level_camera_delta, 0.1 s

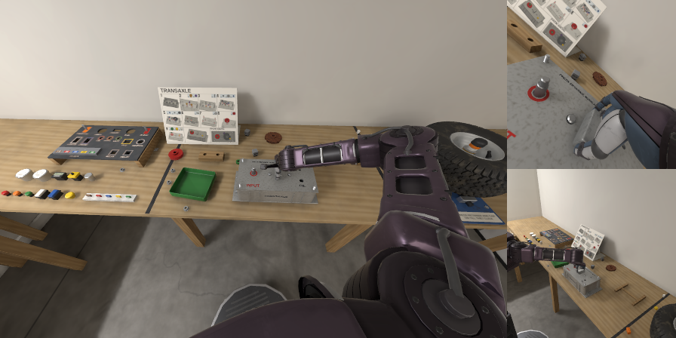R 98 553 449, -2 100 0, 4 0 100, 37, tips 12 7 105, 12 76 104, 5 38 52, -8 36 47, -19 35 43. Base. Head -20 50. Camera 672, 0 77 64, 100 0 0

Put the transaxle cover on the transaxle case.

R500501499500500500507t500493499i500507500m500500501r500500500l500500500 B500500500
